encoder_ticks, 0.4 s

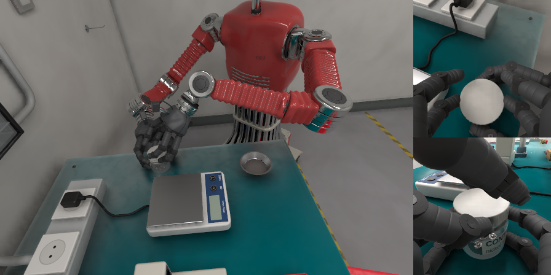R joints 67 15 -41 79 81 -45 53, 735 68 27, 41 87 -27, 90 -43 0, 50, tips 19 -33 146, 18 33 146, -18 34 146, -18 -33 146. L joints 99 32 -74 96 -127 66 -46, 744 70 78, 69 -28 -67, -38 -93 0, 43, tips 18 30 146, 18 -29 146, -18 -33 147, -18 33 147. Torso joints 188. Camera 959 507 525, -53 -52 -67, -66 75 -7
2812,2216,1584,2945,2967,1538,2646,50,19,-33,146,18,33,146,-18,34,146,-18,-33,146,3179,2413,1204,3144,603,2802,1524,43,18,30,146,18,-29,146,-18,-33,147,-18,33,147,188

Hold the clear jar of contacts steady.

2811,2215,1586,2943,2971,1538,2642,35,18,-9,138,18,-1,134,-18,-1,134,-18,1,134,3166,2448,1229,3087,806,2694,1212,44,18,30,146,18,-30,146,-18,6,132,-18,-7,132,188
